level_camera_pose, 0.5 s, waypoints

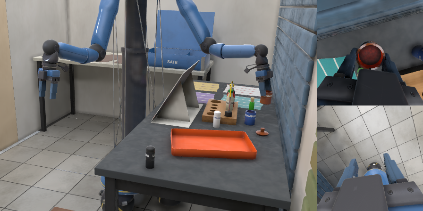R -507 435 1529, -9 99 -15, -86 0 51, 60. L 595 442 1760, 19 97 -17, -65 0 -76, 57. Base. Camera 568, 1 29 96, 100 -4 0
R373609632491599485414500551060 L649610690519597483435500424057 B500500500

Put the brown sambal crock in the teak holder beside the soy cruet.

L645600705517597480426499433051
